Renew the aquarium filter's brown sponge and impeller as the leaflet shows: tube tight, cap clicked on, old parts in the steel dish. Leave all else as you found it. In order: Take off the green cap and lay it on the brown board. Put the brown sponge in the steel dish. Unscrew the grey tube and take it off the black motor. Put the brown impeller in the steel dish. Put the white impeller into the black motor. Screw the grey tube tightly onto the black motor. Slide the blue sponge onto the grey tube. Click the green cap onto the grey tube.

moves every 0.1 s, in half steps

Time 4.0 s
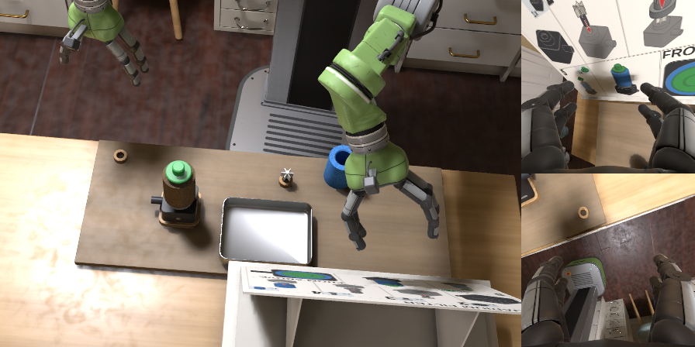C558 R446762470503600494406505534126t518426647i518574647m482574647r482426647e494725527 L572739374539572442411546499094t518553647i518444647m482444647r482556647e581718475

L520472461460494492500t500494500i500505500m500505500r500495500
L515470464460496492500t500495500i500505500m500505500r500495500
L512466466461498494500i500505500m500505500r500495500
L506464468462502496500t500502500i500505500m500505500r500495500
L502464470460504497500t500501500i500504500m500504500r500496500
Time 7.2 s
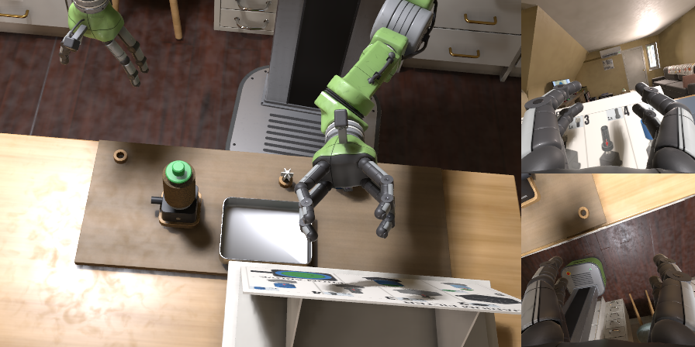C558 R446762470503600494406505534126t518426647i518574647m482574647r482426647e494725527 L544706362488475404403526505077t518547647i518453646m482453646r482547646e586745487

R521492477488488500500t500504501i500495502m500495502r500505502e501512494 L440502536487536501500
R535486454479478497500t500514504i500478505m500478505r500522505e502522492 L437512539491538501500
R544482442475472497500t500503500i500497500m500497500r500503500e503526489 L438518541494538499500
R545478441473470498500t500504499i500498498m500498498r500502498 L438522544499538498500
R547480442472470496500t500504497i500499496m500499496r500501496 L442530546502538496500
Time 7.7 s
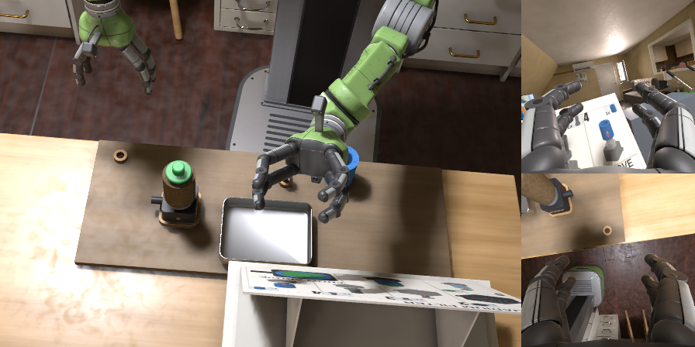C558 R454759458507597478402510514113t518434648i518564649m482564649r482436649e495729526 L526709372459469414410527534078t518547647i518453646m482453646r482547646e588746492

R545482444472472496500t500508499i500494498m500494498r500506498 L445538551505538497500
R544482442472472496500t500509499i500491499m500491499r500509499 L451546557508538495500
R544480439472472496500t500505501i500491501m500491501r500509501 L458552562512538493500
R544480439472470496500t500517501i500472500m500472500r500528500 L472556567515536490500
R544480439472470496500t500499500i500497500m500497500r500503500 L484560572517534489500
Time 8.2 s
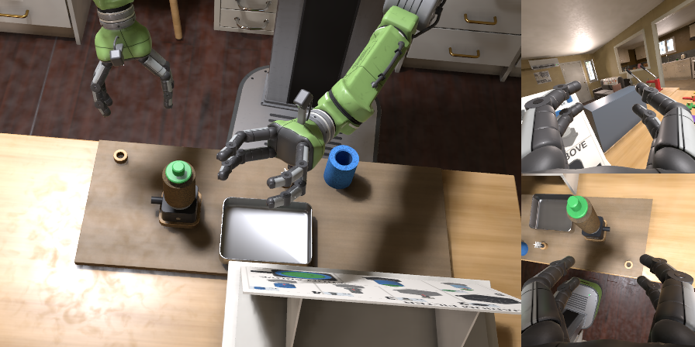C558 R465754441518589459402513485087t518447648i518550648m482550648r482450648e495733523 L513722387432478430426526562078t518547647i518453646m482453646r482547646e593736499

R545482441472472496500t500502499i500498499m500498499r500502499 L495566574520532487500
R544482442472472496500t500502499i500501499m500501499r500499499 L501568573522530486500
R543482440472472496500t500509499e490518473 L502570567524526485500
R544482439472470496500t500511500i500494500m500494500r500506500e493512481 L501574561525526484500e516502518
R544482439472472496500t500511500i500491500m500491500r500509500e497500488 L497576552525524484500e511514510
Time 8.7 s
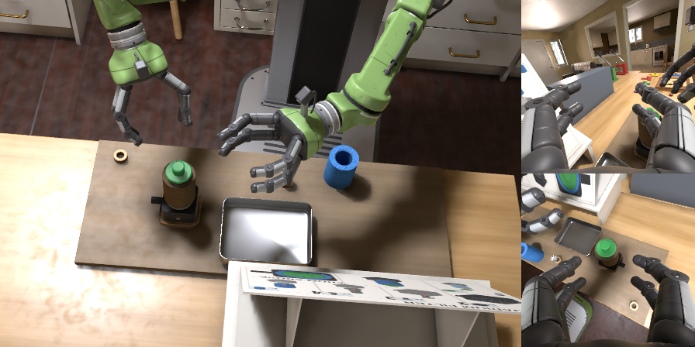C558 R477749425534577446410509457071t518456647i518543647m482543647r482457647e493736517 L511740405416500446447519583078t518547647i518453646m482453646r482547646e599732507

R543482440472472496500t500511500i500493500m500493500r500507500e501492490 L490578544526522481500e503512501
R542482438472470496500t500511500i500489500m500489500r500511500 L480576539528518480500e494500490
R539484442475472497500t500507498i500488498m500488498r500512498e493496478 L469576534529516479500e486500481
R524488463483484496500t500518495i500472492m500472492r500528492 L460578530529516479500e476496473
Rt500502500i500498500m500498500r500502500e497494492 L458568524525512480500e472498470
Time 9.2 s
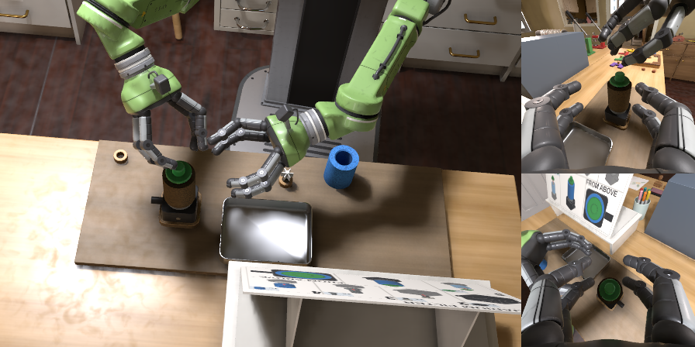C558 R487745410549564440422500437037t518472645i518525645m482525645r482475645e492733510 L504762415410526464464504593078t518547647i518453646m482453646r482547646e597733505

R501498502497500499500t500507500i500491499m500491499r500509499e500496500 L473542517517508485500e480500479
R503498505498500501500t500493503i500511504m500511504r500489504 L492514510
hold
Rt500495501 L504498502
hold
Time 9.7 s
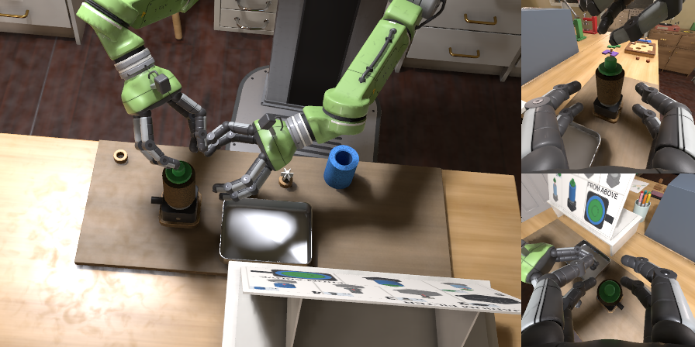C558 R487745410549563440423500437040t518471647i518527646m482527646r482473646e492733511 L501768417411534469467500594078t518547647i518453646m482453646r482547646e594734503

R500500500
L500500500
L498498501
hold
L501498502
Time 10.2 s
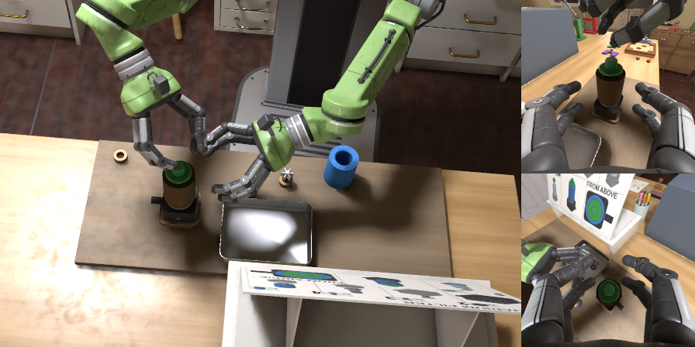C558 R487745410549563440423500437042t518471647i518529647m482529647r482472647e492733511 L500768417411534469467500594078t518547647i518453646m482453646r482547646e594733503

hold
hold
L478506495
R502502503 L454512491
R499524506e500500500 L446512489e466512472
R495546508 L454514491
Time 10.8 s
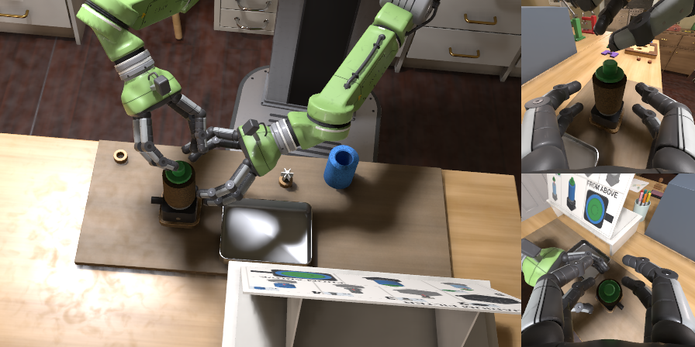C558 R487747410549563440423500437042t518471647i518529647m482529647r482471647e493733511 L492770415411534469467500595078t518547647i518453646m482453646r482547646e589734498

R498550508 L464512492
R501538506t500503500i500497500m500497500r500503500 L473506491t500497500i500503500m500503500r500497500
R504520502t500508500i500492500m500492500r500508500 L486504497500498500500t500491500i500509500m500509500r500491500
R503506501500498500500t500512500i500488500m500488500r500512500 L497500499t500488500i500512500m500512500r500488500
Rt500512500i500488500m500488500r500512500 L502498503500498500500t500489500i500512500m500512500r500488500
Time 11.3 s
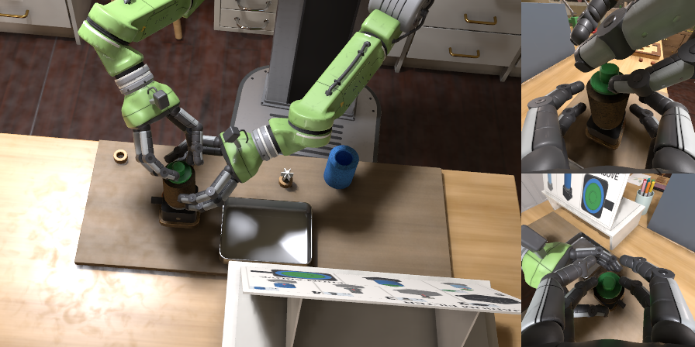C558 R486756411550563440423500436029t518478647i518522647m482522647r482478647e493736513 L486772413411534469467500594063t518539647i518460646m482460646r482540646e585735495

Rt500512500i500488500m500488500r500512500 Lt500489500i500512500m500512500r500488500
Rt500508497i500487496m500487496r500513496 Lt500495499i500507499m500507499r500493499
Rt500517491i500474486m500472485r500527485 Lt500482495i500525493m500526493r500476493
Rt500524484i500464474m500458472r500541472 L503498501t500469488i500543482m500543482r500459483
Rt500522485i500469476m500456469r500543469 Lt500464485i500549476m500550476r500452477
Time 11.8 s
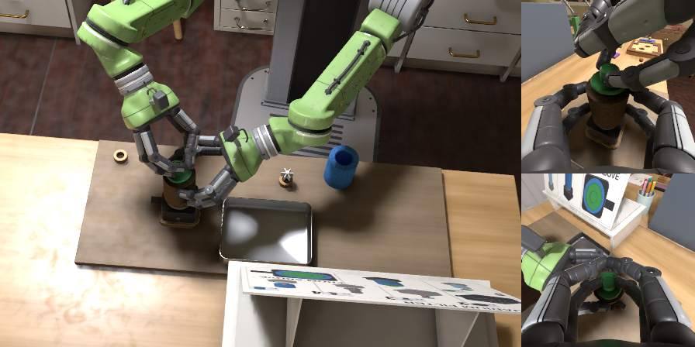C558 R486756411550563440423500436000t518493642i518503641m482515646r482485646e493736513 L486772413412535468466500594049t518532646i518467646m482467646r482532646e585735495

Rt500521486m500457469r500543469
Ri500471479m500457469 Lm500548477
hold
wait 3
R500478504
R498460508
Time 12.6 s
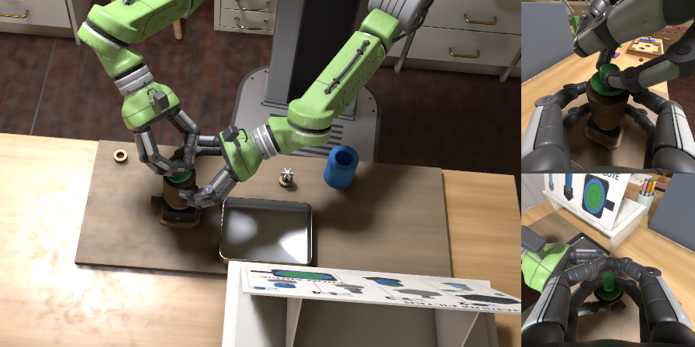C558 R486755411550563440423500436000t518494642i518503641m482515646r482485646e493736513 L486772413412535468466500594048t519531646i518468646m482467646r482532645e585734495

R484448527500510500500
R466454547500520500500
R449482570500528500500
R445518577500530500500
R455560564500524500500
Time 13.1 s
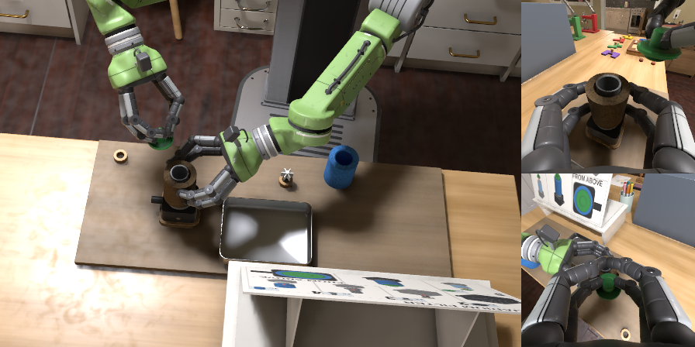C558 R476749423538563432413500451000t518494642i518503641m482515646r482485646e495737524 L486772413412535468466500594048t519531646i518468646m482467646r482531645e585735495

R470590542501516502500 L501492502
R486610523503510501500e512524523 L503452501e503498505
R495612510 L503406501e505480508
R501612506 L503380501e503460505
R503608505 L506388501498498501500e502454503
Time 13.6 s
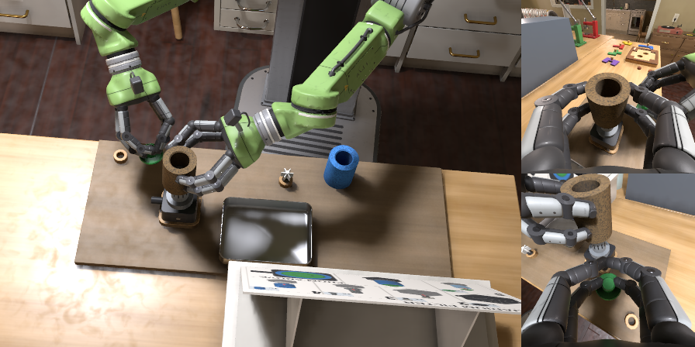C558 R471775429533563430409500458000t518494642i518503641m482515646r482485646e500745532 L486757413412534468466500594047t519531646i518467646m482467646r482531646e586731497

R502584503 L528422492500488500500
R503554501m500458471r500542471 L554466480502476499500
R503526501498500501500t500511493i500482489m500468481r500532481 L574506470503468498500
Rt500493502i500506502m500493496r500508496 L584530464502464496500e530518529
Rt500479505i500524506m500512501r500488501e497532495 L588544464501462497500e528528530
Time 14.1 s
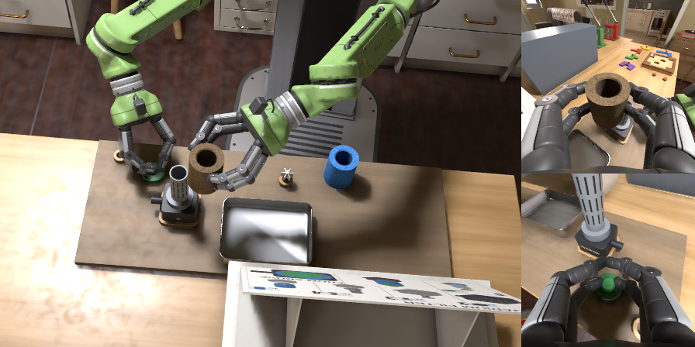C558 R472789429533563430409500458000t518492642i518503641m482515646r482485646e500749533 L500750406421537451447499585047t519531646i518467646m482467646r482531646e591728502

R501498502500498500500t500479504i500526506m500515501r500485501 L590550462501460497500e526524526
Rm500516501r500484501 L588558464501464497500
R501498502500500500500m500508500r500492500 L582568465501470497500
Rm500502500r500498500 L572584469501482497500
L560586474500490500500
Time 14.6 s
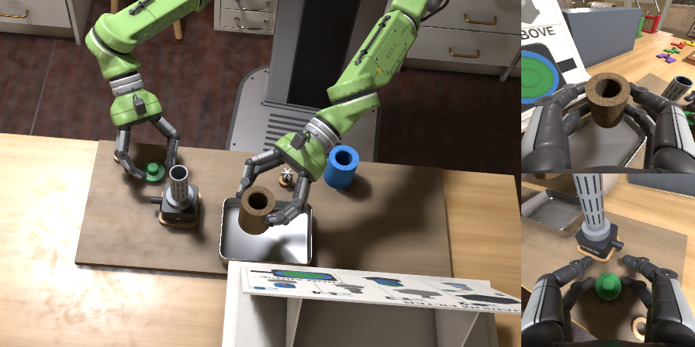C558 R471789429533563430410500457041t518471646i518529647m482530646r482470646e500750533 L521767396438539432426500568047t519531646i518467646m482468646r482531646e597734507

L538558486
L516520495
hold
hold
hold
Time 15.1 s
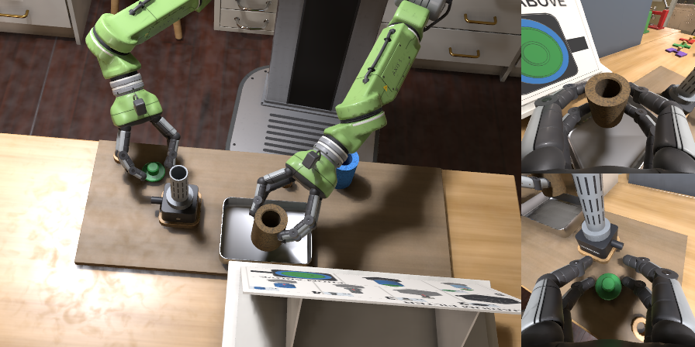C558 R471789429533563430410500457042t518471646i518529647m482530646r482471646e500750533 L526774394439539431425500566047t519531646i518467646m482468646r482531646e598738506

hold
R503498501 L502498503
R504496502
hold
hold
